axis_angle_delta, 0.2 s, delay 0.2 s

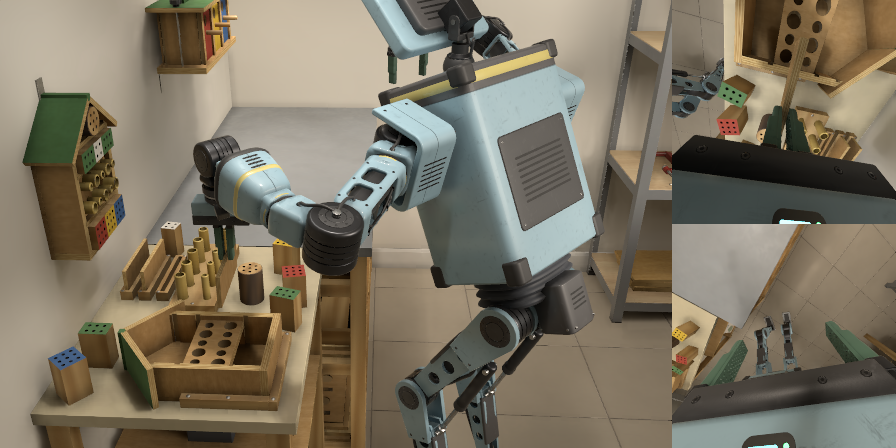R 399 -165 1175, 0 0 -100, 0 -100 0, 110. L 223 573 981, 0 0 -100, 72 69 0, 8. Base. Camera -837 1251 1665, 66 -61 -45, -68 -73 -1

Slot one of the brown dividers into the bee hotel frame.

right position: 0.0 0.0 -0.1
left position: -8.6 4.4 -0.6; rotation: 0.58 0.81 0.10 0.4; gripper: 0.0
base: 0.0 0.0 0.0
